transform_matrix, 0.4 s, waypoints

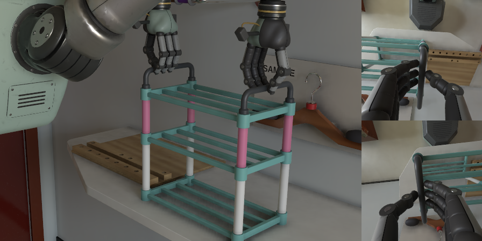R 493 -358 361, 0 2 -100, 2 100 2, 12, tips 0 -16 144, 23 13 147, 0 14 147, -23 14 146. L 467 -29 362, 0 -2 -100, 1 100 -2, 12, tips 0 16 145, 23 -14 147, 0 -14 146, -23 -14 147. Base. Camera -411 -1058 593, 66 71 -27, 74 -68 2
right matrix: -1.000 0.021 -0.004 0.493 0.021 1.000 0.023 -0.358 0.005 0.023 -1.000 0.361; gripper: 0.012; thumb: 0.000 -0.016 0.144; index: 0.023 0.013 0.147; middle: 0.000 0.014 0.147; ring: -0.023 0.014 0.146
left matrix: -1.000 0.009 -0.001 0.467 0.009 1.000 -0.016 -0.029 0.001 -0.016 -1.000 0.362; gripper: 0.012; thumb: 0.000 0.016 0.145; index: 0.023 -0.014 0.147; middle: 0.000 -0.014 0.146; ring: -0.023 -0.014 0.147
base: 0.000 0.000 0.000

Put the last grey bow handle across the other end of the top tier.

right matrix: -1.000 0.021 -0.005 0.486 0.021 1.000 0.023 -0.358 0.005 0.023 -1.000 0.374; gripper: 0.039; thumb: 0.000 -0.031 0.144; index: 0.023 0.028 0.147; middle: 0.000 0.028 0.147; ring: -0.023 0.028 0.146
left matrix: -1.000 0.010 -0.002 0.461 0.010 1.000 -0.015 -0.029 0.001 -0.015 -1.000 0.374; gripper: 0.038; thumb: 0.000 0.030 0.145; index: 0.023 -0.028 0.147; middle: 0.000 -0.028 0.146; ring: -0.023 -0.028 0.147
